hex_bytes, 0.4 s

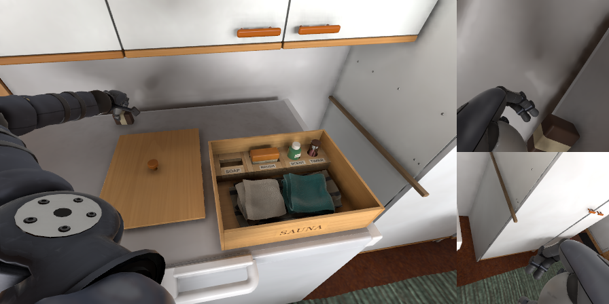R 469 310 47, 0 100 0, 60 0 80, 32, tips 15 23 124, 24 70 125, 6 71 125, -10 40 66, -21 39 60. L -436 485 716, -33 88 33, -9 32 -94, 51, tips 15 -14 124, 24 -80 125, 6 -80 125, -10 -40 66, -21 -39 59. Base. Head 37 45. Camera 544, 0 71 71, 100 0 0

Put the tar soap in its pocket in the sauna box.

800800800800800800A8C8008008008008008008008008008008008008008008008508518CD80380380A759800800800800800800800800800800800800800800800800800800800800
